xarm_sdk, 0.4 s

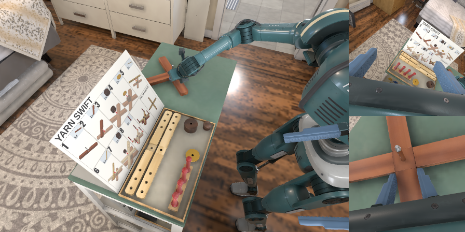R 537 -362 26, 27 -52 -81, -89 -47 1, 39. L 335 298 463, 86 -9 -50, 1 -98 21, 110. Base. Camera 523 434 777, 1 -60 -80, -100 -5 2
right.set_servo_cartesian([537.3, -361.7, 26.2, 179.5, -35.9, -62.0])
right.set_gripper_position(303)
left.set_servo_cartesian([334.7, 298.3, 462.9, 157.5, -57.5, 20.0])
left.set_gripper_position(850)
base.move(0.0, 0.0, 0.0)

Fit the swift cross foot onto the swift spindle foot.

right.set_servo_cartesian([537.3, -361.6, 26.2, 179.1, -35.9, -61.8])
right.set_gripper_position(419)
left.set_servo_cartesian([335.4, 298.1, 462.7, 157.6, -57.5, 20.0])
